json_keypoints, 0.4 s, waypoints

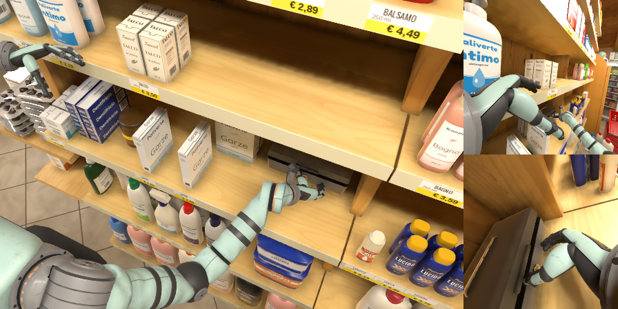R 614 -495 48, 92 17 -35, 0 -90 -44, 66, tips 12 1 105, 14 82 105, 3 77 105. L 356 44 426, -19 -87 -45, -83 39 -40, 81, tips 13 10 103, 18 -89 104, 3 -89 105. Camera -46 -559 948, 56 27 -79, 44 -90 0
{"right": {"points": [503.3, -516.0, 89.3, 613.8, -456.4, 66.9, 614.1, -533.6, 28.7], "thumb": [12.3, 0.9, 104.7], "index": [13.9, 82.0, 104.7], "middle": [3.3, 77.4, 104.8]}, "left": {"points": [379.3, 148.5, 480.1, 314.4, 63.6, 405.9, 397.8, 24.3, 446.1], "thumb": [12.7, 10.3, 103.3], "index": [17.8, -89.0, 104.3], "middle": [3.4, -89.4, 105.3]}}

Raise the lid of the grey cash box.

{"right": {"points": [514.7, -516.7, 86.6, 628.2, -471.6, 67.8, 626.2, -519.5, 33.4], "thumb": [13.8, 19.2, 104.3], "index": [17.3, 67.1, 106.1], "middle": [3.3, 71.4, 104.9]}, "left": {"points": [384.3, 147.7, 479.3, 319.1, 62.9, 405.2, 402.6, 23.5, 445.0]}}
